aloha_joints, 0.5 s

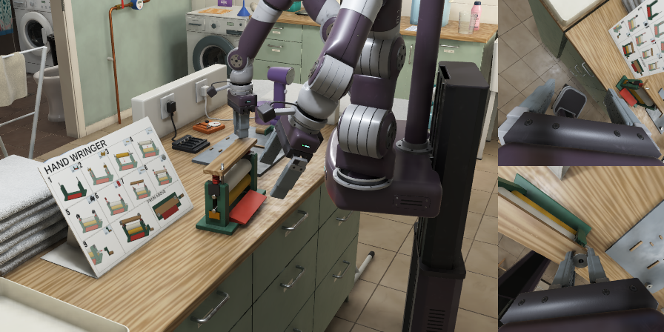R joints 9 32 0 117 0 30 135, 421 -247 207, 0 0 -100, 58 -82 0, 26. L joints 70 -11 3 139 36 49 110, 232 368 359, 45 -8 -89, 36 -90 26, 94. Torso joints 854. Base. Camera 80 1403 836, 17 -90 -40, -98 -19 0
[1.221, -0.186, 0.061, 2.432, 0.632, 0.852, 1.924, 1.00, 0.160, 0.564, 0.001, 2.047, 0.001, 0.532, 2.363, 0.28, 0.854, 0.000, 0.000, 0.000]

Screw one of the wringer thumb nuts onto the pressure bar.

[1.221, -0.186, 0.061, 2.432, 0.633, 0.852, 1.923, 1.00, 0.159, 0.556, 0.015, 2.043, 0.004, 0.527, 2.881, 0.43, 0.854, 0.000, 0.000, 0.000]
